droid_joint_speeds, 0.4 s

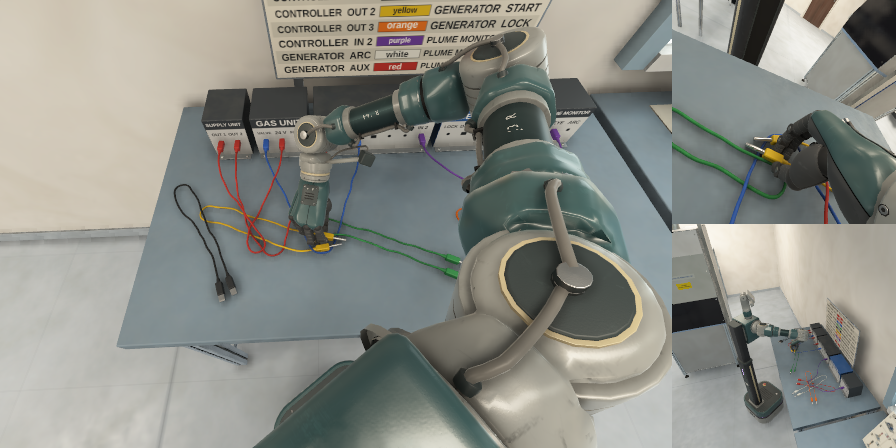R joints 76 56 -112 90 -56 69 75, 385 -218 816, -12 -3 -99, -58 81 4, 8, tips 15 34 124, 24 57 125, 7 56 125, -10 40 63, -21 39 57. Torso joints 736. Base. Head -37 60. Camera 106 -45 1440, 39 -30 -87, -61 -79 0

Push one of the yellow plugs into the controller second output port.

[0.24, 0.16, -0.04, 0.19, 0.03, 0.14, 0.09, 1.00, 0.000, 0.000, 0.000, 0.000, 0.000, 0.000, 0.000, 0.000, 0.000, 0.000, 0.000, -0.006, -0.001, -0.001, -0.004, 0.001, 0.000, 0.000, 0.000, 0.00, 0.00]
